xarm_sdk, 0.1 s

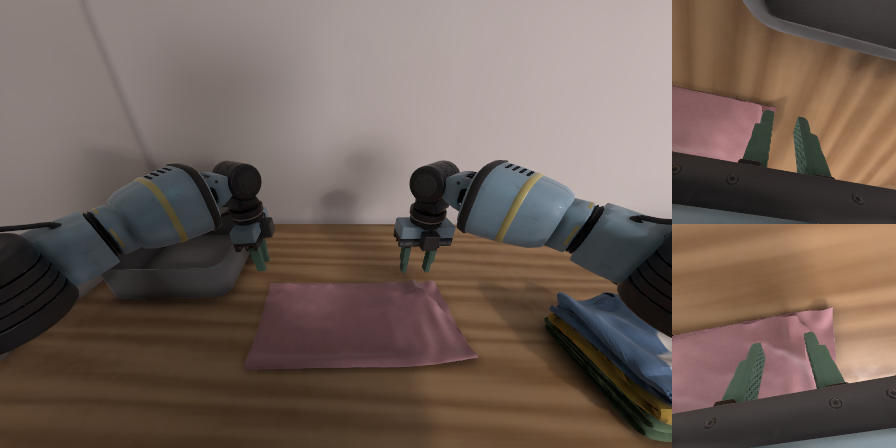R 657 -186 831, 0 0 -100, 5 -100 0, 43. L 677 178 828, 1 -8 -100, 100 2 1, 23. Base. Head 0 30. Camera 249 0 1181, 87 0 -50, 0 -100 0
right.set_servo_cartesian([656.9, -186.0, 830.9, -179.8, -0.2, 2.6])
right.set_gripper_position(335)
left.set_servo_cartesian([676.9, 178.5, 828.5, 179.3, 4.4, 90.8])
left.set_gripper_position(177)
base.move(0.0, 0.0, 0.0)
head.move(0.0, 30.0)

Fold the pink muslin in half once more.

right.set_servo_cartesian([656.3, -180.5, 827.7, -179.7, -0.2, 2.6])
left.set_servo_cartesian([676.8, 178.0, 829.9, 179.0, 4.4, 89.6])
base.move(0.0, 0.1, 0.0)
